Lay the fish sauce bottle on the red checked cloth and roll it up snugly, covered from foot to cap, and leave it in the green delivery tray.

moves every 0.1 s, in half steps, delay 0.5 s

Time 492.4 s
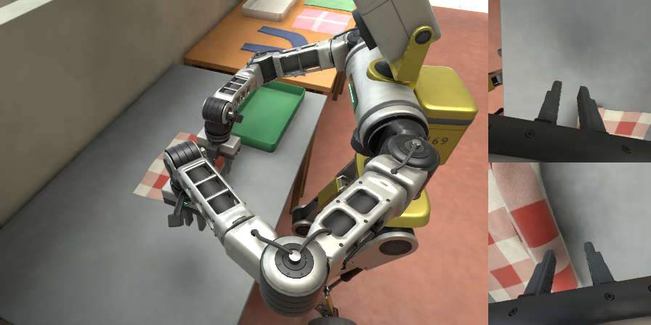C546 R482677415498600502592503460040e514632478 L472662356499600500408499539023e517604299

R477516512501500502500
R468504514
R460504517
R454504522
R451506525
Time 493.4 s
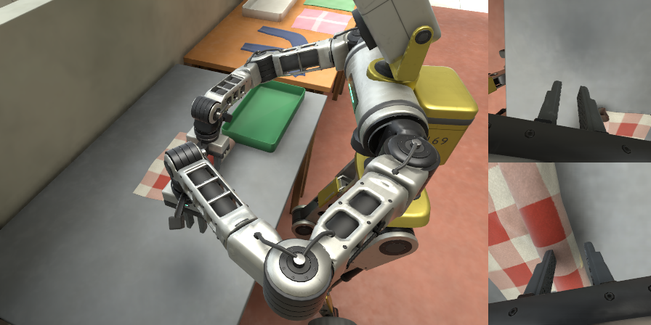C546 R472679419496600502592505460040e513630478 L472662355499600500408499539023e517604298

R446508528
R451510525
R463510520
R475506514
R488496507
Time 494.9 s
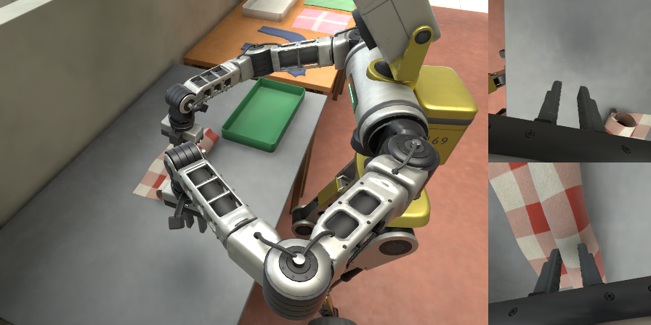C546 R453676427489599505591513460024e511624476 L472662355499600500408500539023e517604298

R502500499500500500496
R500500500
hold
hold
hold
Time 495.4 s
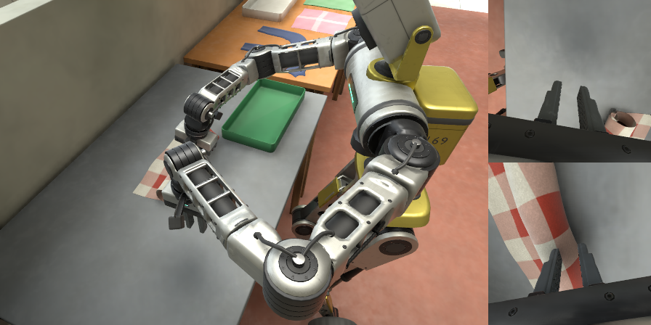C546 R461678424482598508590519461026e512627478 L472661355499600500408500539023e517604298

R493512500
R485520504498498501500
R477516510
R469502516
R457502520
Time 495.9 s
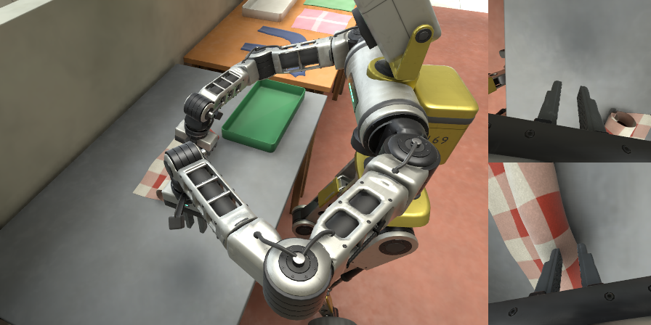C546 R461678424482598508590519461022e512627478 L472662355499600500408500539023e517604298

R448502524
R446500525
R446498525
R444496525
R446498525
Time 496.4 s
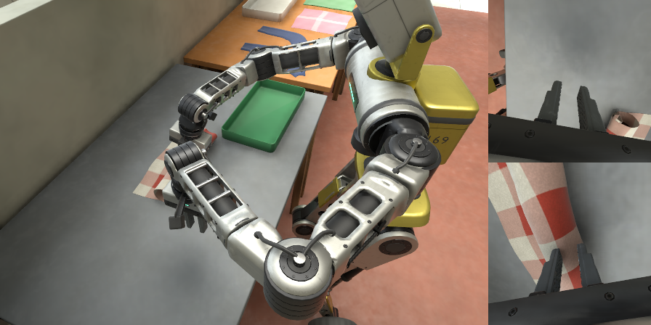C546 R455680426481598507590520461022e512627477 L472661355499600500408499539023e517604298

R457500520
R471502514
R488496507501500502500
R500490503502500503497
R516484495503500508500
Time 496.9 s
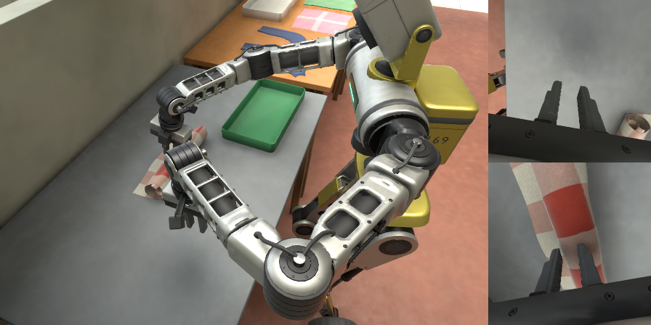C546 R441678432482598507590519461022e510623471 L472662355499600500408499539023e517604298

R534484485506500511495
R546496481507500512500
R546510481506500511500
R534518485502500506500
R518518491
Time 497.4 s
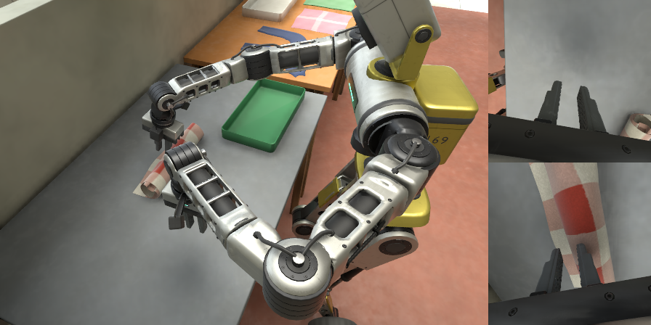C546 R436676434481598508590521461019e509620467 L472662355499600500408500539023e517604298

R508512497500500500500
hold
hold
hold
R496512501
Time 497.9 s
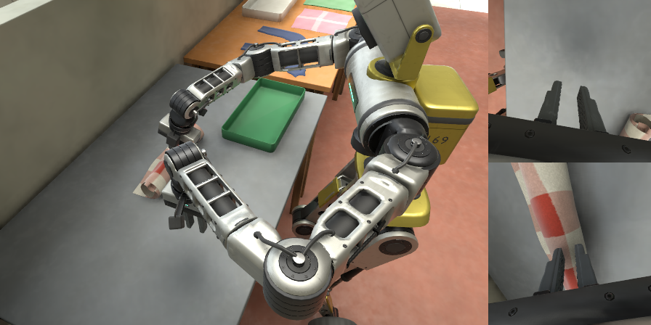C546 R446677430472595512588531463016e511624476 L472662355499600500408500539023e517604298

R492520503
R483514508
R471506514
R460506520
R457504523
R457504523
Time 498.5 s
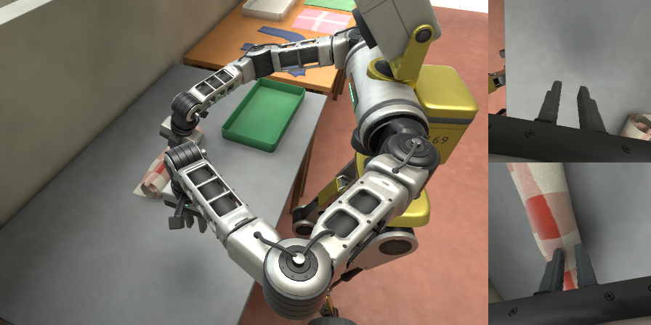C546 R447678429472595512588531462016e511625476 L472662355499600500408500539023e517604298

R455500524
R454500525
R454500522
R463502518
R475504514501500502505
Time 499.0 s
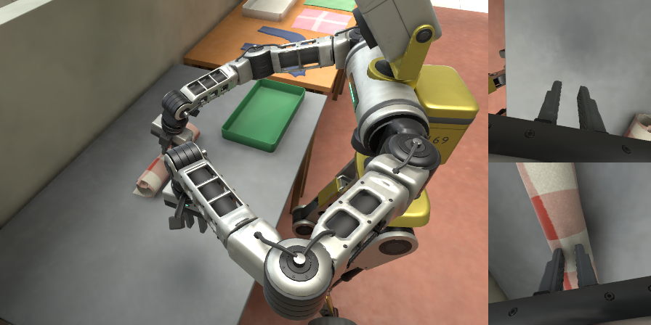C546 R439679433471595512587531463016e510623472 L472662355499600500408499539023e517604298

R489498508
R501492504500500497540
R513488498498500491500
R523492490495500486537
R523496490493500488500
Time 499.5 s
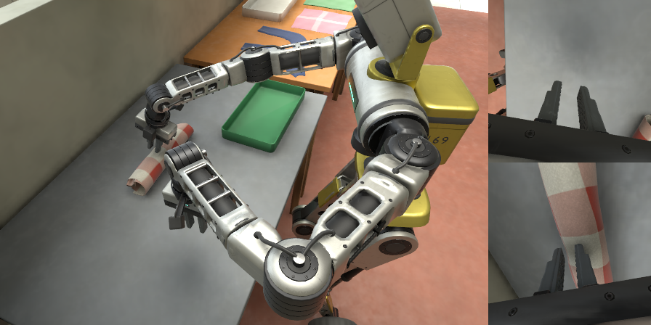C546 R427677437472595511588530462016e508619461 L472662355499600500408500539023e517604298

R520502493496500491500
R512504496
hold
hold
hold
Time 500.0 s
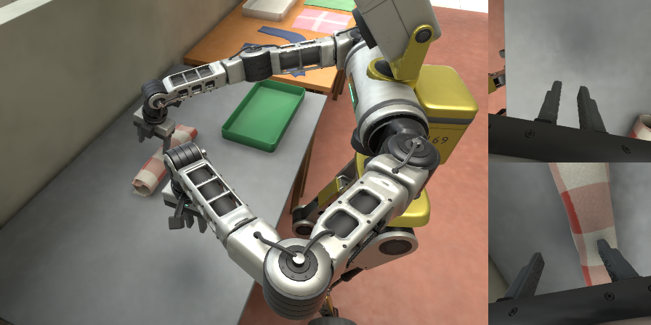C546 R429675437477597510589525462087e508617459 L472662355499600500408500539023e517604298

R514502492500498500500
R528504487
R533514488500496500500
R529528488500496500500
R514546495
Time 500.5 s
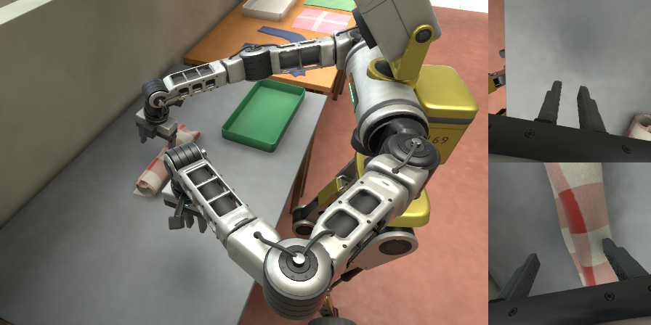C546 R431676436481598508590521462087e508618461 L472662355499600500408500539023e517604298

R496554501
R490550503
R491536502
R497518502
hold
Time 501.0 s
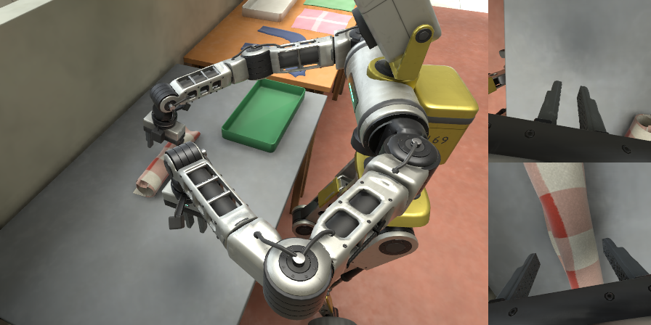C546 R437678434480598507591521464087e509622468 L472662355499600500408500539023e517604298

hold
R500500500500500500497
hold
R500500500500500500460
R500500500500500500460
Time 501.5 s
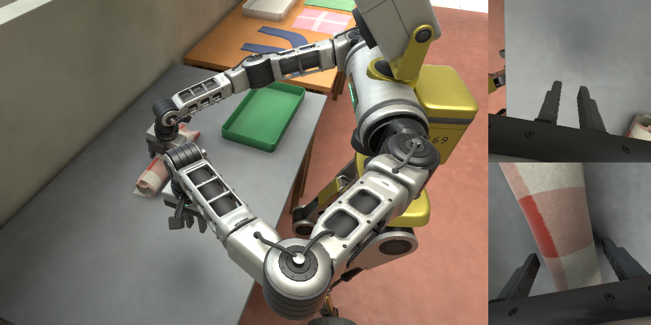C546 R436690434481598507591521464087e510625463 L472662355499600500408500539023e517604298

R499498498500500500460
R499498498500500500490
R500496500500500500490
R500486500500500500490
R500472500
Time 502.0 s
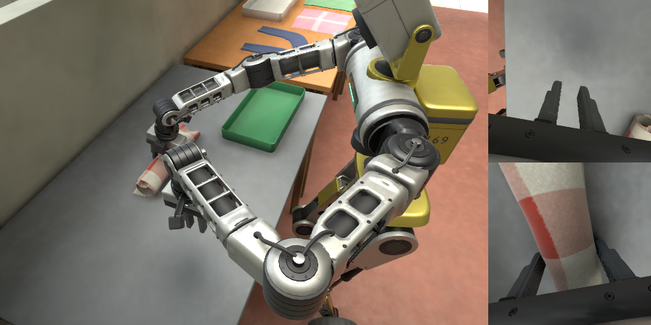C546 R436690434481598507591521464060e510626464 L472662355499600500408500539023e517604298

R502448499
R505432496
R506422495
R506426498e498478517
R504442499e500488510
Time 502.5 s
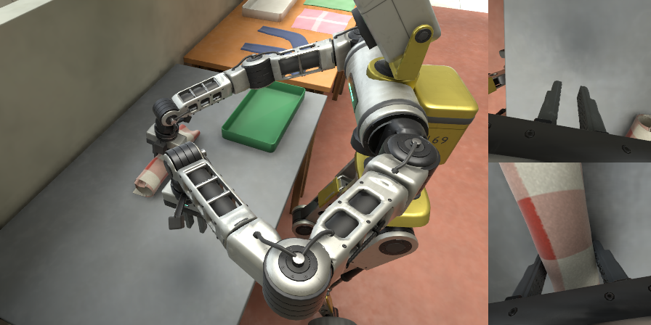C546 R436689434481598507591520464060e510625464 L472662355499600500408500539023e517604298

R504462499e499490506
R502478499e501492504
Re498492501
hold
hold
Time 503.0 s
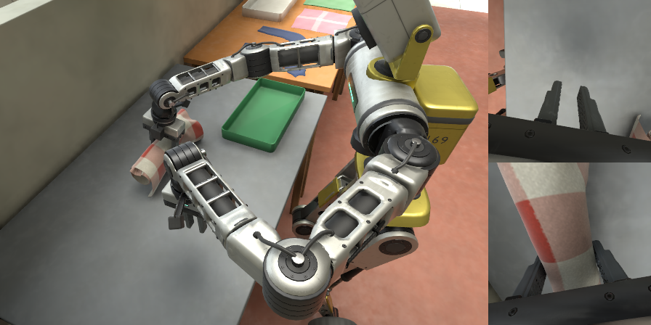C546 R437673433481598507591520464060e509619468 L472662355499600500408500539023e517604298

hold
hold
hold
hold
hold
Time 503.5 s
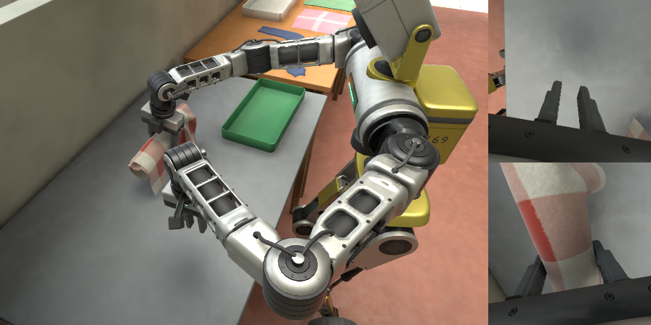C546 R438668433481598507591520464060e508617469 L472662355499600500408500539023e517604298

hold
hold
hold
hold
hold
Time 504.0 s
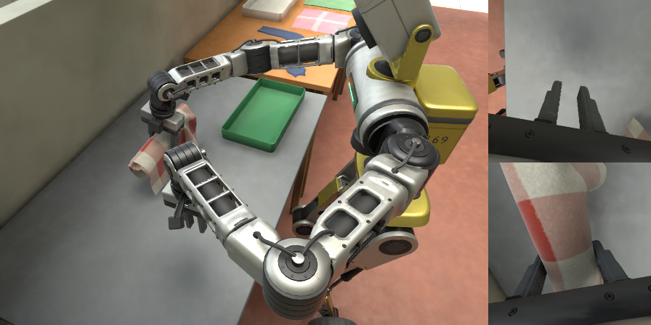C546 R438669433481598507591520464060e508618469 L472662355499600500408500539023e517604298

hold
hold
hold
hold
hold
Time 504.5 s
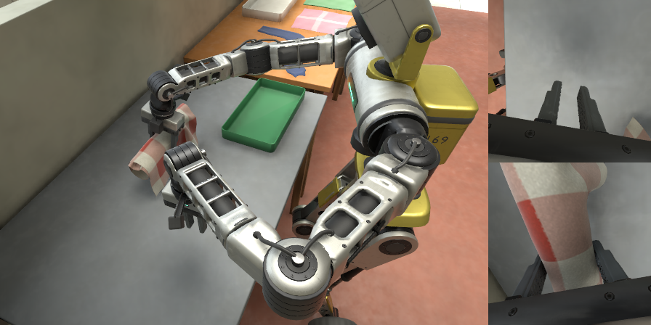C546 R438669433481598507591520464060e508618469 L472662355499600500408500539023e517604298

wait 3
R512484509
R524470522
R543456543
R561448557498502501500
R574452572
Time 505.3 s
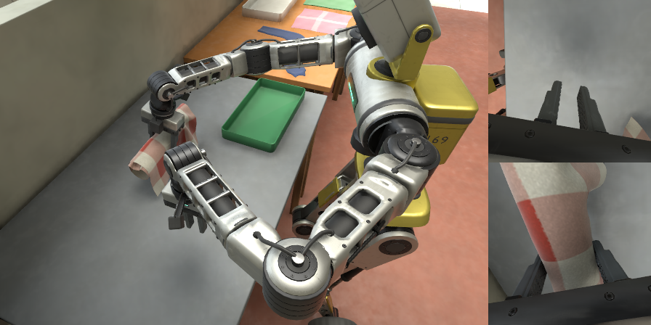C546 R438669433481598507591520464060e508618469 L472662355499600500408500539023e517604298

R582460579500502500500
R587470582
R588476584502502499500
R589486585
R588490584499502498500
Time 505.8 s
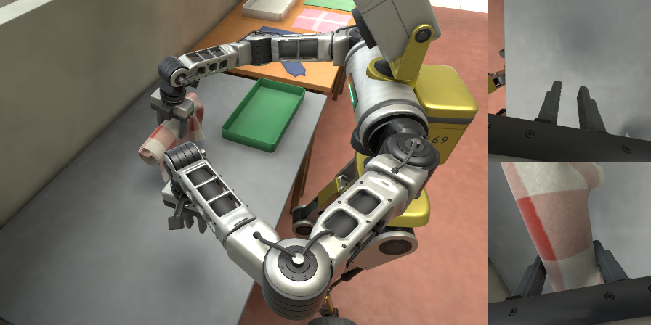C546 R446661442481598507591521464060e511617484 L472662355499600500408500539023e517604298

R588494584499504498500
R588498584
R588504584500502500500
R587508582
R583514580500502500500
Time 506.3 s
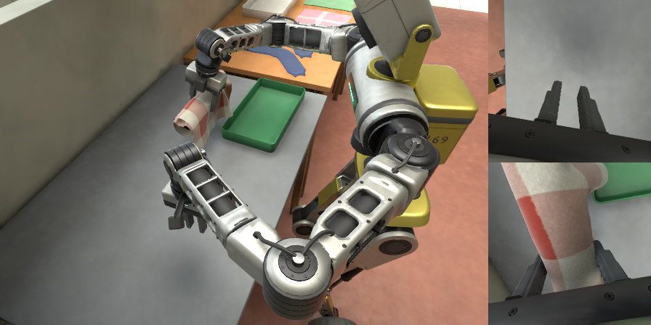C546 R469654464480598508590521463060e528617511 L472662355499600500408500539023e517604298

R575518573
R557516555
R535510534
R518504514
hold
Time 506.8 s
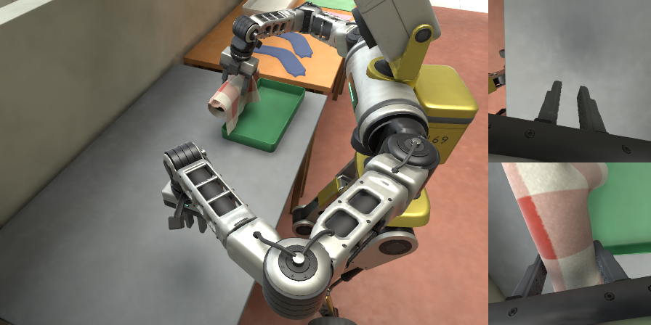C546 R490655485481598508590521461060e556614530 L472662355499600500408500539023e517604298

hold
hold
hold
hold
hold
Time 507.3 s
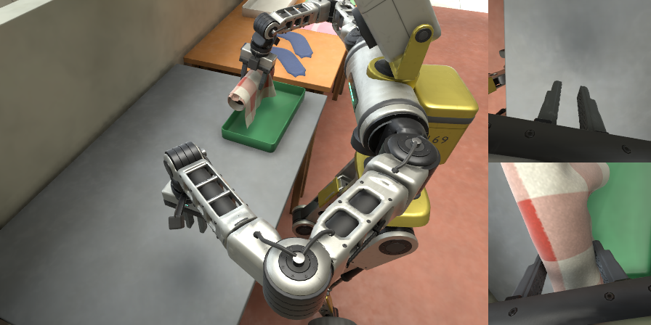C546 R506660500481598508589521460060e576608535 L472662355499600500408500539023e517604298

hold
hold
hold
R500512500
R502530499
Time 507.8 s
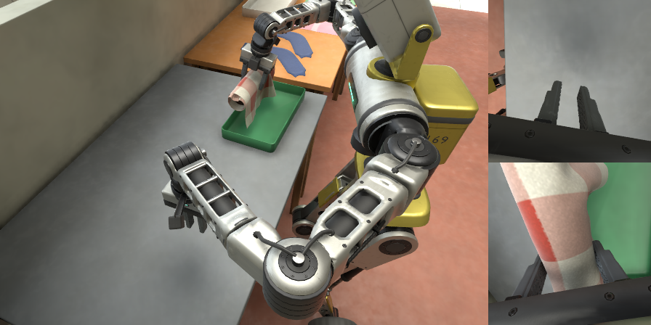C546 R506660500481598508589521460060e576608535 L472662355499600500408500539023e517604298

R506548498
R509556496
R518556491499500498500
R528548487498500497500
R534544485496500495500
R534542485495500494500
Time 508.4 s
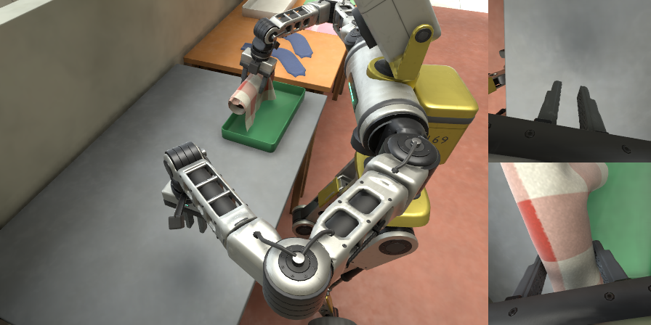C546 R506665500481598508589521460060e576608535 L472662355499600500408500539023e517604298

R535540484497500492500
R537536482497500492500
R536526481497500492500
R535514484496500491500
R529506486494500492500
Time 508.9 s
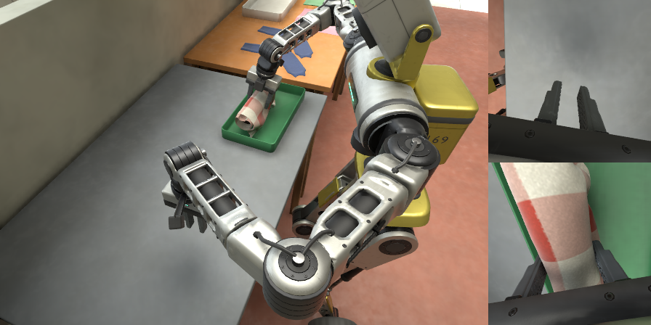C546 R512680497484598507590517459060e578610535 L472662355499600500408500539023e517604298

R521502492498500494500
R512500496499500496500
hold
hold
L500500500
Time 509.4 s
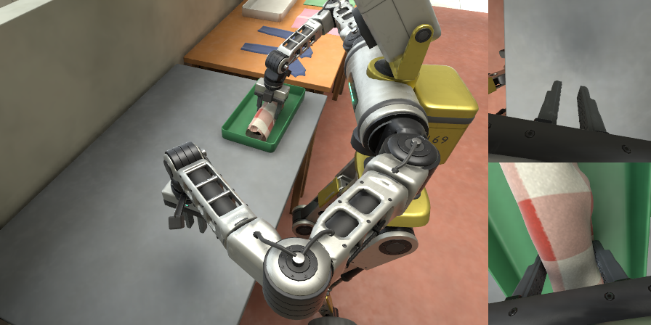C546 R522688493491600503591509459060e579611535 L472662355499600500408500539023e517604298

R500500500500500500518
hold
hold
hold
hold
R502490499
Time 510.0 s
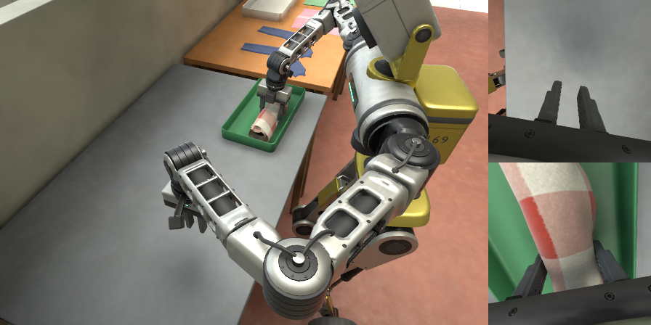C546 R524688492494600502591507459059e579611535 L472662355499600500408500539023e517604298

R502478499
R503460500
R502444499
R498436501
R492432503
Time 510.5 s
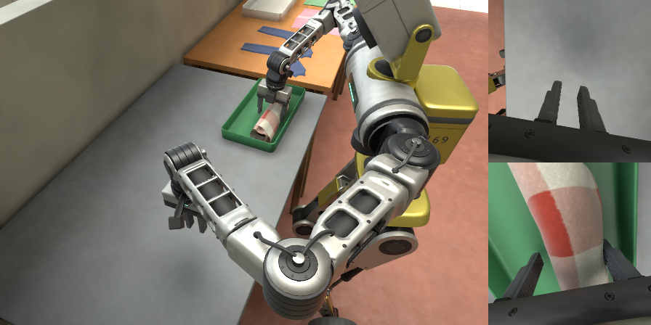C546 R524688492494600502591507459077e579611535 L472662355499600500408500539023e517604298

R486428505
R483428508
R486444508
R491464504
R494482502
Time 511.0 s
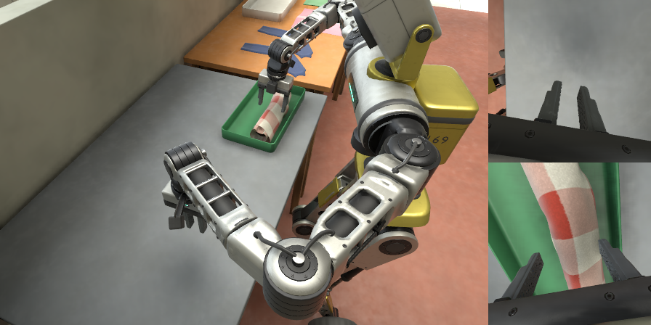C546 R524677492493600502591507459077e582607535 L472662355499600500408500539023e517604298

hold
R500500500
hold
hold
hold
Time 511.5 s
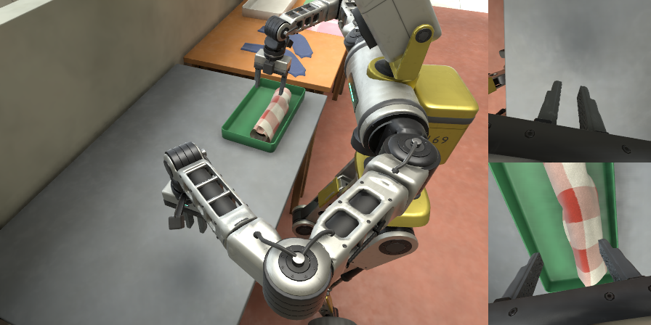C546 R521661493494600502591507459077e582605535 L472662355499600500408500539023e517604298

hold
hold
hold
hold
hold
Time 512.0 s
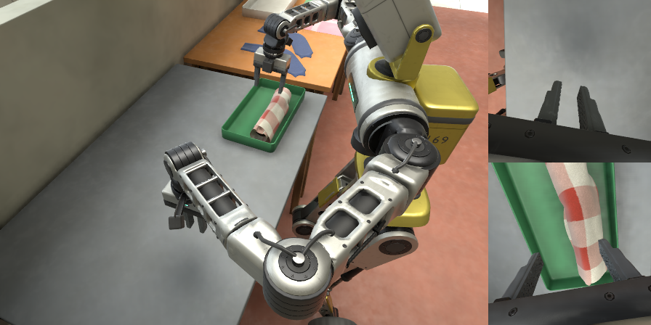C546 R520660493494600502591507459077e581605535 L472662355499600500408500539023e517604298

hold
hold
hold
hold
hold
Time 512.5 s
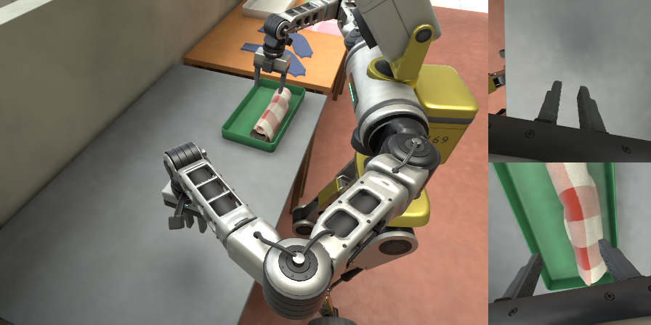C546 R520660493494600502591507459077e581605535 L472662355499600500408500539023e517604298

done
